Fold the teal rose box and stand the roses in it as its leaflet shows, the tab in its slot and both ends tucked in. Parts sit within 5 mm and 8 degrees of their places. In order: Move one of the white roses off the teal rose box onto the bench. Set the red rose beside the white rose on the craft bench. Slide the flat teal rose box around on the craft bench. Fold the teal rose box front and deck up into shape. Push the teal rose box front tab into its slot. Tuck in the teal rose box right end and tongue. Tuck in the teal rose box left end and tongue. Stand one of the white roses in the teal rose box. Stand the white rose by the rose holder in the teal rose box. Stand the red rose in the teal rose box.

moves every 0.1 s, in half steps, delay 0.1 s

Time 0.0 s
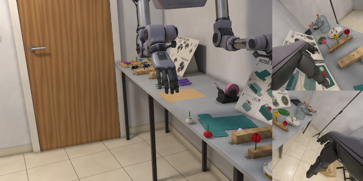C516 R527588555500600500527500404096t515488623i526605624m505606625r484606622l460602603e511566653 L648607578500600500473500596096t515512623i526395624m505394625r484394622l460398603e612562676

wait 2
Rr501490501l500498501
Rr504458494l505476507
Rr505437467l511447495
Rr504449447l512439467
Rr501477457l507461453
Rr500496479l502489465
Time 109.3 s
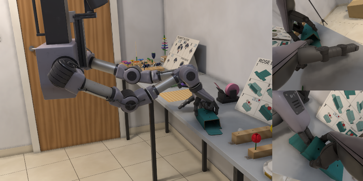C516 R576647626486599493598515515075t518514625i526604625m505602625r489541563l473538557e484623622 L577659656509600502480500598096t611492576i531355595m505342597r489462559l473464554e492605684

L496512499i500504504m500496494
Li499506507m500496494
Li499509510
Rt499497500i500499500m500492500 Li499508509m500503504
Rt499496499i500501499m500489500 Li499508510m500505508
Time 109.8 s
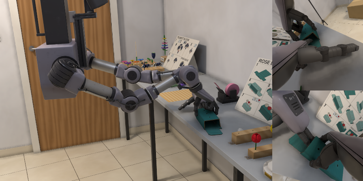C516 R576647626486599493598515515075t518513625i526604625m505602625r489541563l473538557e484623622 L577660656509600501480501598096t611492576i531355595m505338591r489462559l473464554e492605684

Rt499495499 Li499508509m500506508
Li499510510m500506507
Rt500503499 Li499505506m500506508
Rt501508500 Li499505505m500510511
Rt501512500 Lm500511512
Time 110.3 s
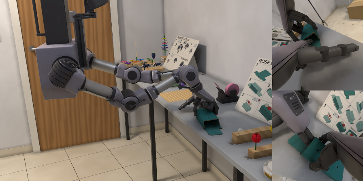C516 R576647626487599493598514515079t517507624i526605624m505597625r489541563l473538557e483623622 L578659656509600500481501598096t611492576i530356597m505344598r489462559l473464554e492605685

Li500501501m500509510
Rt500504501 Li500502502m500510511
Rt500505501 Li500501501m500510511
Rt500507501
Rt501510500 L494512503i500502502m500510510
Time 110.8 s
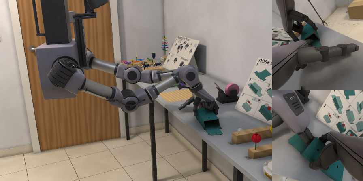C516 R576647626487599493598514515077t517509625i526605624m505598625r489541563l473538557e484623622 L578659656509600500481502598096t611492576i530357597m505345600r489462559l473464554e492605685

Rt501512500 Lm500508509
Rt501513499 Li500502503
Li500503503m500510510
Li500503504m500509510
Li500504504
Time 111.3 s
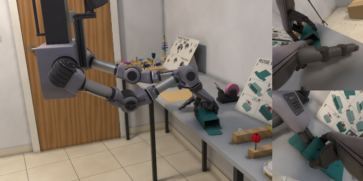C516 R576647626486599493598515515074t517513625i526605624m505599625r489541563l473538557e484623622 L578659656509600500480502598096t611492576i530357597m505345600r489462559l473464554e492606684

Lm500511512
hold
R498502500502502500500 Lm500510511
R500502500504502502500 Lm500509510
R500504498507502505500 L493514505m500508509
R500504498509502507500 L491512505i500502503m500507508
